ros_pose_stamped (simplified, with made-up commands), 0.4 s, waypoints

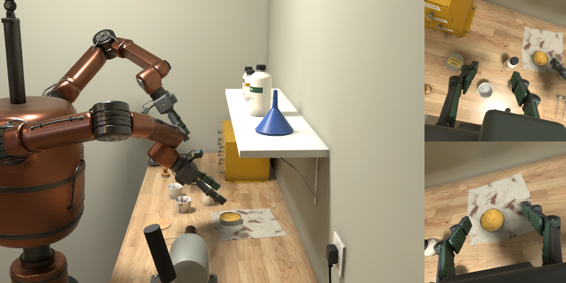R 696 -52 133, 75 16 -65, 15 -99 -7, 105. L 566 230 278, 53 1 -85, 1 -100 0, 72. Camera 649 -1678 811, 1 96 -28, 100 -2 -1
right_pose: {position: {x: 0.6958, y: -0.0525, z: 0.1334}, orientation: {x: -0.906, y: -0.054, z: -0.415, w: 0.062}}
right_gripper: {position: 0.1046}
left_pose: {position: {x: 0.5659, y: 0.2298, z: 0.2785}, orientation: {x: -0.962, y: -0.002, z: -0.275, w: 0.002}}
left_gripper: {position: 0.0720}

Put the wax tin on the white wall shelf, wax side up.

right_pose: {position: {x: 0.7102, y: -0.0156, z: 0.1017}, orientation: {x: -0.914, y: 0.000, z: -0.406, w: 0.002}}
left_pose: {position: {x: 0.5738, y: 0.2360, z: 0.2444}, orientation: {x: -0.954, y: -0.002, z: -0.301, w: 0.001}}
left_gripper: {position: 0.0699}
